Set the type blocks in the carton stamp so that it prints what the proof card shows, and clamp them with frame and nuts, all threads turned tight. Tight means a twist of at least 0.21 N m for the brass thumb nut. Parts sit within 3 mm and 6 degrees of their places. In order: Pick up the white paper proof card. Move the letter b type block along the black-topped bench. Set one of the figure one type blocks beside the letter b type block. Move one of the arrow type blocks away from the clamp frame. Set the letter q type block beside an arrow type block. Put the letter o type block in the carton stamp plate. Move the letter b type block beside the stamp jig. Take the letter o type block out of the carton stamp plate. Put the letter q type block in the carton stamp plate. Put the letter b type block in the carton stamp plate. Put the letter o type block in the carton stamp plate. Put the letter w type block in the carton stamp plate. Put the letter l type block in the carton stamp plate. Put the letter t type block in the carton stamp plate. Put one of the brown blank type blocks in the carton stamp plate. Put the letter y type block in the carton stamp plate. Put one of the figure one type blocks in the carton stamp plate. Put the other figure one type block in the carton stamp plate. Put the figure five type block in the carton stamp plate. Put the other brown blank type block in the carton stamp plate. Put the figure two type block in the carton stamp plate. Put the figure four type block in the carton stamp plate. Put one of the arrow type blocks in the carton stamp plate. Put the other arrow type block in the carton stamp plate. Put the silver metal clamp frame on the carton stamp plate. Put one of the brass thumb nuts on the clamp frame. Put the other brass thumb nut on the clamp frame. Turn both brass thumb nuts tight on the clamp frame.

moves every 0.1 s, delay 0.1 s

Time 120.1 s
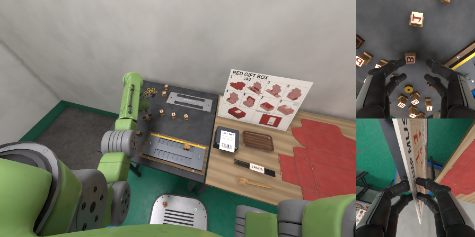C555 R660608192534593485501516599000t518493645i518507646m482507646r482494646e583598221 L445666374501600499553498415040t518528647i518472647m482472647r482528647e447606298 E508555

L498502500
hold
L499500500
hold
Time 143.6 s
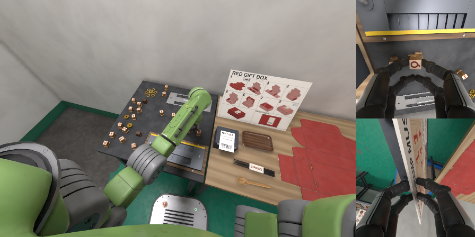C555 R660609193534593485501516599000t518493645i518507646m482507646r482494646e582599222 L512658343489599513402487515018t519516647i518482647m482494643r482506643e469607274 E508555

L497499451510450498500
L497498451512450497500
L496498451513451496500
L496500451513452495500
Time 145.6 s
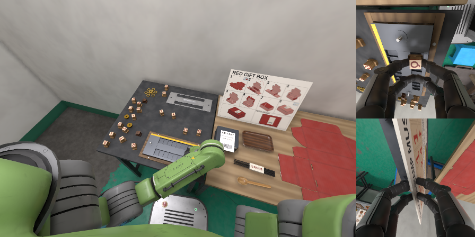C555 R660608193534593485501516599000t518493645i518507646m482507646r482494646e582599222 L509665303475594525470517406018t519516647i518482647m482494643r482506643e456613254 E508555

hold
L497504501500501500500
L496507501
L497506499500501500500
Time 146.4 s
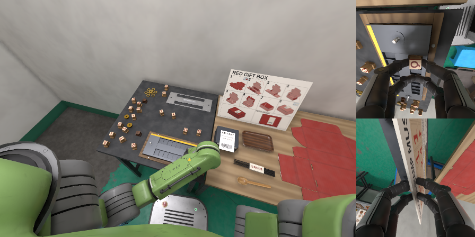C555 R660608193534593485501516599000t518493645i518507646m482507646r482494646e582599222 L508668303481595524469517407018t519516646i518482647m482494643r482506643e453615252 E508555

L494505505485500488500
L495506506485500489500
L497506505488500491500
L497504503493500495500
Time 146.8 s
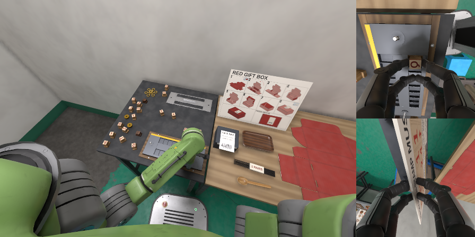C555 R660608193534593485501516599000t518493645i518507646m482507646r482494646e582599222 L507671305497600505471504404018t519516646i518482647m482494643r482506643e451615252 E508555

L497501502
hold
hold
Lt500489496i500517494m500507497r500493497
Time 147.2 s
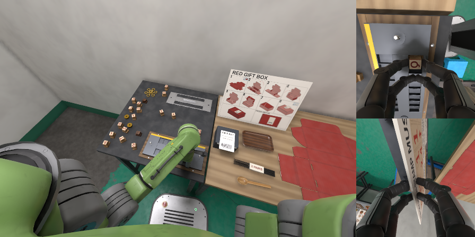C555 R660608193534593485501516599000t518493645i518507646m482507646r482494646e582599222 L507671306500600501471500404018t519516647i518482647m482494643r482506643e451615252 E508555

Lt500496499i500506498m500503499r500498499
Lt500501500i500499500m500499500r500501500
Lt500501500i500499500m500499500r500501500
Lt500502500i500498500m500498500r500502500
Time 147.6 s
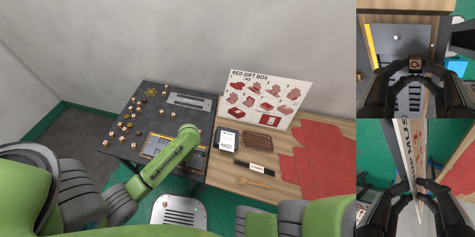C555 R660608193534593485501516599000t518493645i518507646m482507646r482494646e582599222 L507671306500600501471501404021t519518647i518480647m482493643r482507643e451615252 E508555

Lt500502500i500498500m500498500r500502500
L499500500t500505500i500495500m500492501r500508501
Lt500510499i500491499m500483502r500516502
Lt500508500i500493500m500483503r500516503
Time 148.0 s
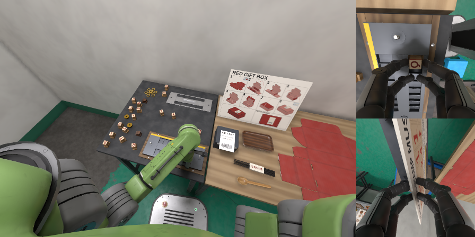C555 R660608193534593485501516599000t518493645i518507646m482507646r482494646e582599222 L507671305500600501471500404031t519523647i518476647m482486644r482514644e451615252 E508555

Li500496500m500487502r500513502
Lt500501500i500499500
Lr500504501
L499498500
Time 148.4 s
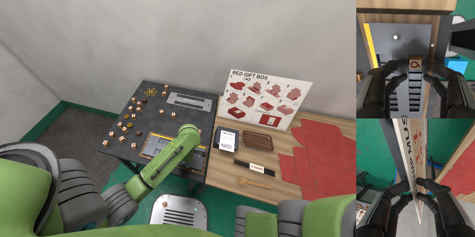C555 R660608193534593485501516599000t518493645i518507646m482507646r482494646e582599222 L507671305500600501471501404040t519528647i518472647m482474646r482526646e451615252 E508555

L499491500m500499500
L499484502
L504482513m500499500
L509485526
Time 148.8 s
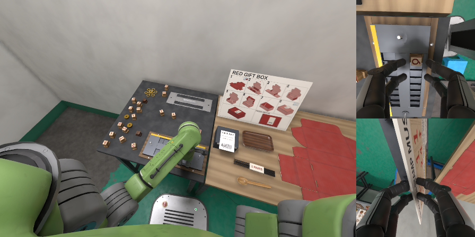C555 R660608193534593485501516599000t518493645i518507646m482507646r482494646e582599222 L507667307500600501471501404040t519528647i518472647m482473646r482528647e451614253 E508555

L515491539
Rt501523486i499464475m499465477r499537472 L518497548
L519500552
L520501552
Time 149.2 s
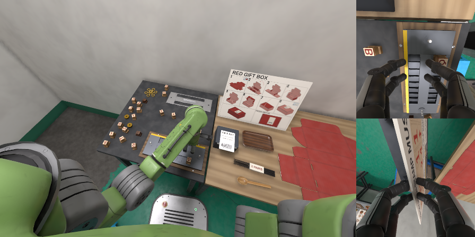C555 R660608193534593485501516599000t519493645i518507646m482507646r482494646e582599222 L514664324499600500471500404040t519528647i518472647m482472646r482528647e462611265 E508555

L519502549501500499500
L517505545
L512508534
L507508521
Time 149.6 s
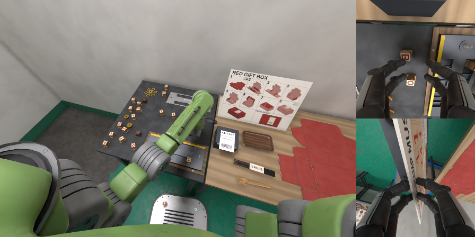C555 R659608192534593485501516599000t519493645i518507646m482507646r482494646e582599221 L523666346499600499471499404040t519528647i518472647m482472646r482528647e476607285 E508555

L502505510
hold
L499500499
hold
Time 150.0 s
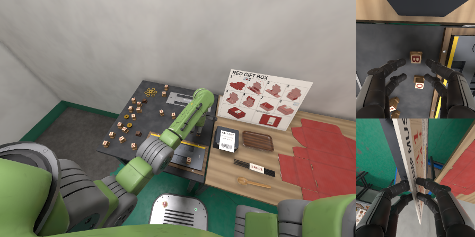C555 R659608192534593485501516599000t519493645i518507646m482507646r482494646e582599222 L524668349500600500471500404040t519528647i518472647m482472646r482528647e477607287 E508555

hold
hold
L499508499500499500500t500499500i500501500m500501500r500499500
L499515499t500496499i500507498m500506499r500493498
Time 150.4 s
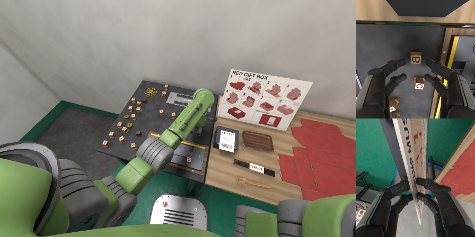C555 R659608193534593485501516599000t519493645i518507646m482507646r482494646e582599222 L525669349500600500471500404040t519528647i518472647m482472646r482528647e477608287 E508555

L499514499t500498500i500502500m500502500r500497500
L498510499t500498499i500503499m500503499r500496499
Lt500493499i500509498m500509498r500490498
Lt500499500i500502500m500502500r500498500
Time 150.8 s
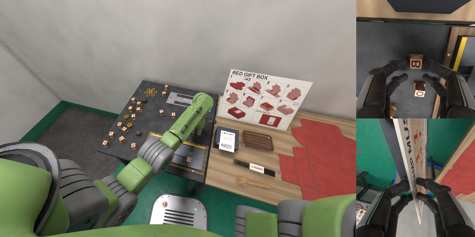C555 R659608192534593485501516599000t519493645i518507646m482507646r482494646e582599222 L524674348500600500471500404031t519524646i518477646m482477645r482522646e477610287 E508555

Lt500494499i500508498m500508498r500492498
L499500500t500503501i500496502m500496502r500506502
Lt500502501r500505501
hold
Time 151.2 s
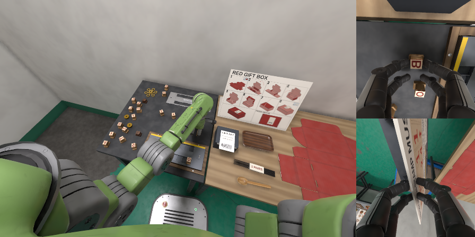C555 R659608192534593485501516599000t519493645i518507646m482507646r482494646e582599222 L525674349500600500471500404028t519523646i518479646m482479646r482521646e477610288 E508555

hold
hold
hold
L499498498
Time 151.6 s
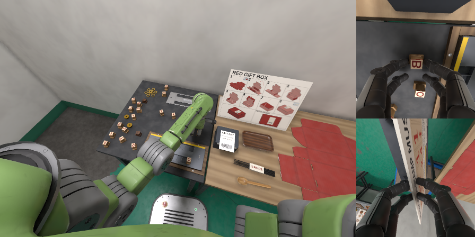C555 R659608192534593485501516599000t519493645i518507646m482507646r482494646e582599222 L525674349500600500471500404031t519524647i518477647m482477647r482524646e477610288 E508555

hold
hold
hold
Lt500494500i500506500m500505500r500495500
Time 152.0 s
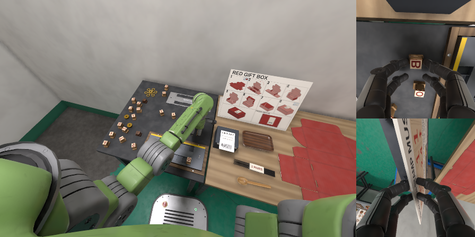C555 R659608193534593485501516599000t519493645i518507646m482507646r482494646e582599222 L525674348500600500471500404031t519524647i518477647m482477647r482524646e477610287 E508555

Lt500489500i500510500r500489500
Lt500495500i500506500m500506500
Lt500498500m500506500r500495500
Lt500500499i500501499m500506500r500497500
